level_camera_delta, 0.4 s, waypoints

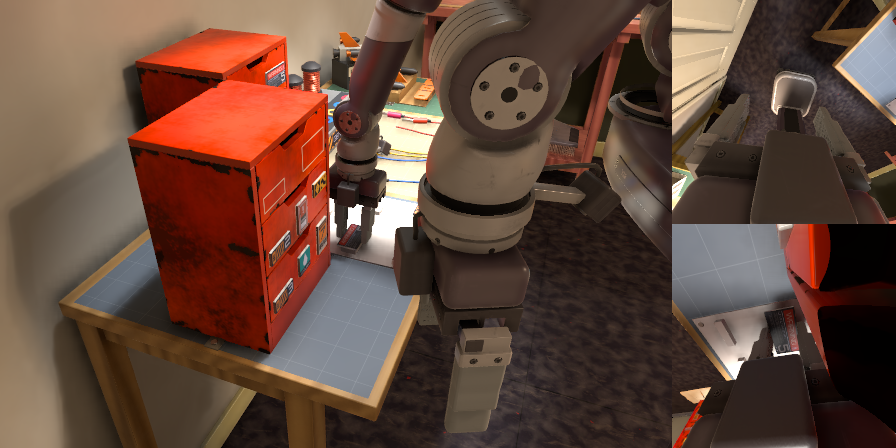R 29 559 803, -1 100 0, -92 -1 38, 37. L 85 320 289, 0 100 0, -6 0 100, 94. Base. Camera 591, 0 56 83, 100 1 0

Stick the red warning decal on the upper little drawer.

R509474494508500520490 L500500500500500500500
